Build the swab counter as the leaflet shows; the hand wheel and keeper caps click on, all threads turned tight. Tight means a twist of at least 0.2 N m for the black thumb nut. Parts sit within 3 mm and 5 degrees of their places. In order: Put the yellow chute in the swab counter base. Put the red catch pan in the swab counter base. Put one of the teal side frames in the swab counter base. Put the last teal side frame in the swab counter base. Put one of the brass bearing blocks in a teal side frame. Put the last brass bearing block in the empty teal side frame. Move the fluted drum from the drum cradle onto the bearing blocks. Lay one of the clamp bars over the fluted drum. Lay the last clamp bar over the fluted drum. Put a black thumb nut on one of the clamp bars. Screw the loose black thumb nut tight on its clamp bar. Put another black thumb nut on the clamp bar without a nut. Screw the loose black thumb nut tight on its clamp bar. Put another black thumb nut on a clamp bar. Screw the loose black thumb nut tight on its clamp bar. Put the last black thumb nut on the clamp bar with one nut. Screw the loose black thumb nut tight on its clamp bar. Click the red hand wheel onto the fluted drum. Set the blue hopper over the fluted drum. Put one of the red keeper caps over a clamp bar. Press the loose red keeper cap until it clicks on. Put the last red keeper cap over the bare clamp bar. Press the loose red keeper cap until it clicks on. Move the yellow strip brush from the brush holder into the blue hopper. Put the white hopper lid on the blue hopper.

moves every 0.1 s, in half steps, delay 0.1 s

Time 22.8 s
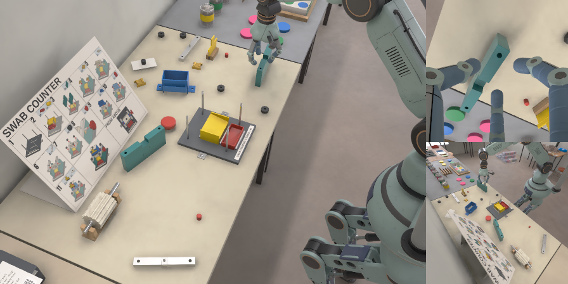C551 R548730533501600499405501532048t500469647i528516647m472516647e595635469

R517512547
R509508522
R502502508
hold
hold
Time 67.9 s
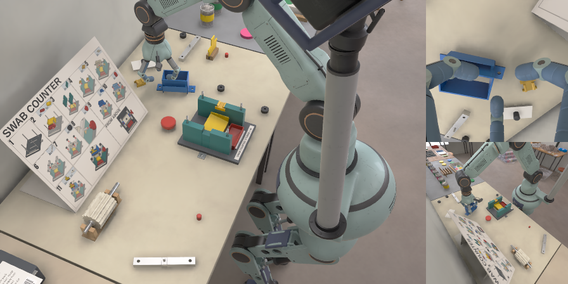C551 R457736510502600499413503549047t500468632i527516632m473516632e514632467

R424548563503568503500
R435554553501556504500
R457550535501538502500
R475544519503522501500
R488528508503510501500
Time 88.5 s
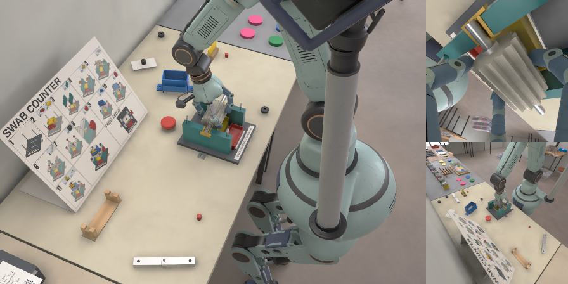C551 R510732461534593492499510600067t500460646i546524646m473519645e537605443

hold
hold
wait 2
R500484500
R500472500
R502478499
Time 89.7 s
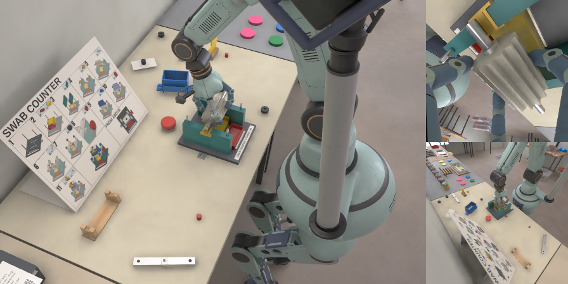C551 R510728461535593491498510599067t500460646i546524646m473519645e540604442

R500508500
R500510500
R500510500501500502500
R500508500
R500506500
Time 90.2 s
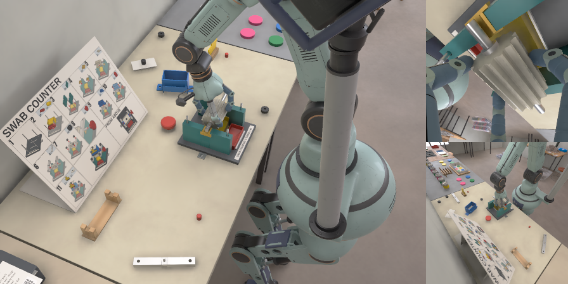C551 R510731461534594491498510600067t500460646i546524646m473519645e538605443

R501506502
R501504502
R499502498
R499502496
R499502498
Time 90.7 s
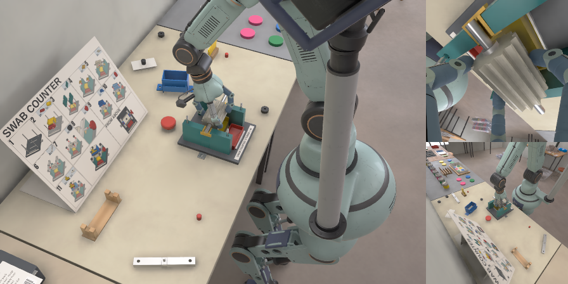C551 R510732461534594492499510600067t500460646i546524646m473519645e537605443

R501504502
R501506502
R500498500
R501500502
hold
hold
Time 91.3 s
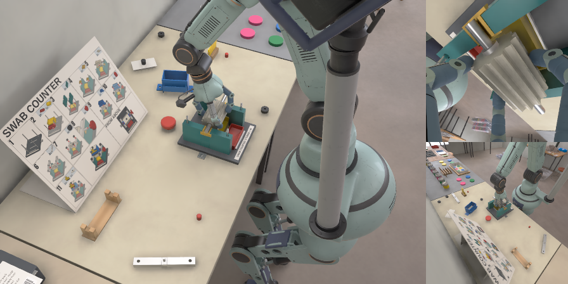C551 R510732461534594492498510600067t500460646i546524646m473519645e537605443

hold
R500500500
R501498502
R501488502
R501474502
R500476500
hold
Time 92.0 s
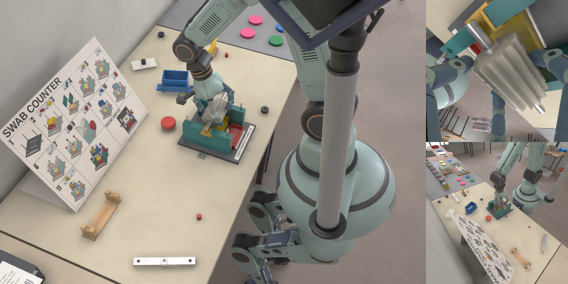C551 R510728461534594491498510600067t500460646i546524646m473519645e540604442

hold
hold
hold
R499502498
R497506497
R497508497
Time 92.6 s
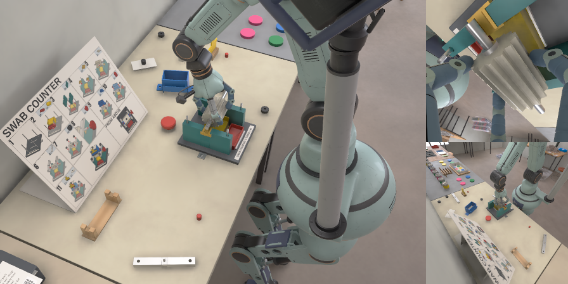C551 R510729461534594491498510600067t500460646i546524646m473519645e539604442

R500508500498500501500
R500508500
R501508502500500500500
R501506502
hold
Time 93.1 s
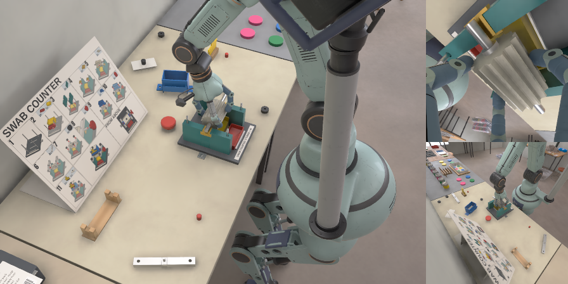C551 R510731461534593491498511599067t500460646i546524646m473519645e537605443

R499502496
hold
R500502500
R501502504
R501504502
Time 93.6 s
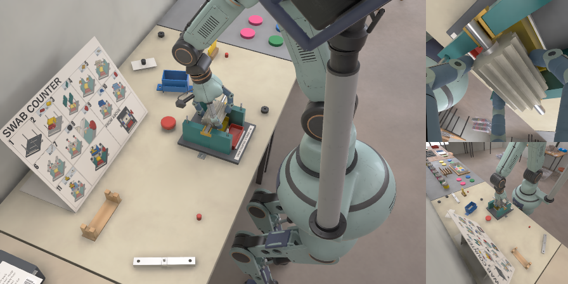C551 R510732461534594491498510599067t500460646i546524646m473519645e537605444

R500506500
R500498500
R501498502
hold
hold
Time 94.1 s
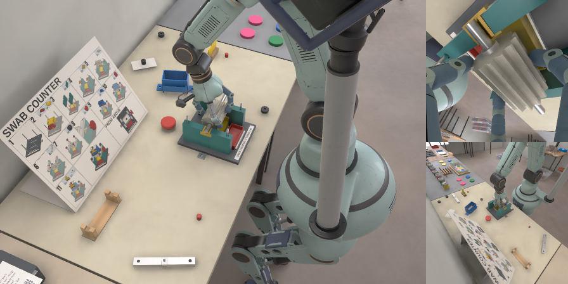C551 R510732461534594491498510599067t500460646i546524646m473519645e537605444

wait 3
R500500500498500501500
R500498500496500501500
R499496498
R499498498
R499502498
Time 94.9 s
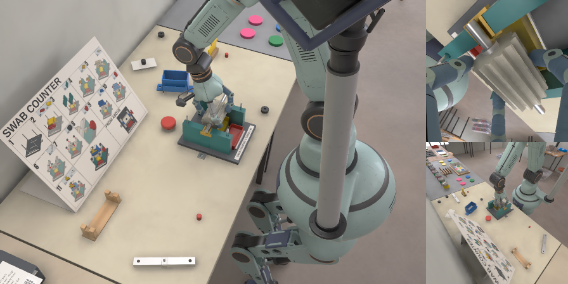C551 R510731461534594490498512599067t500460646i546524646m473519645e537605444

R500504500
R500504500
R500504500
R500504500
hold
R500498500
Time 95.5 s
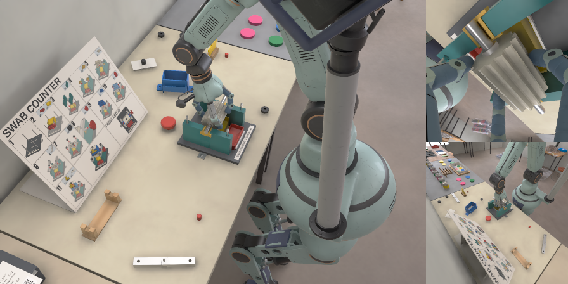C551 R510732461534594489498512599067t500460646i546524646m473519645e537605444

hold
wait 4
Rt501514497i469479491m509502498
R500502500t501507499i485489498m504501499
Rt500500501i500500501m500500501
Rt500498501i502501500m498502501
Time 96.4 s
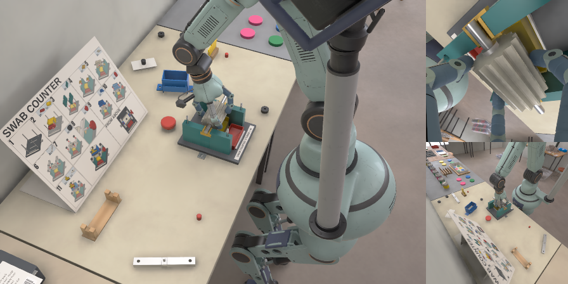C551 R510732461534594489498512599069t500459647i547526646m472518646e537605444

Rt500496501i504501500m497503501
Rt500496500i503501500m497503500
hold
Ri499499500
Rt500497500i496498500
hold
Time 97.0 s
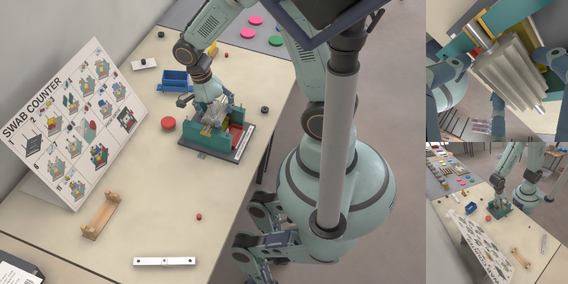C551 R510732461534594489498512599075t500456647i548525646m469521646e537605444

hold
Rt500496500
Ri497498499
hold
Rt500499500
Rt500501500i497498500
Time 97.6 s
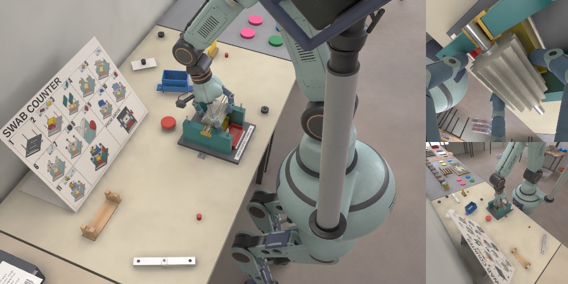C551 R510732461534594489498512599076t500453647i546524646m468521646e537605444

Rt500502500
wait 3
Ri497498500
hold
Ri496498500
hold
Ri496498501
Rt500501501
hold
hold
R502500499t500501500
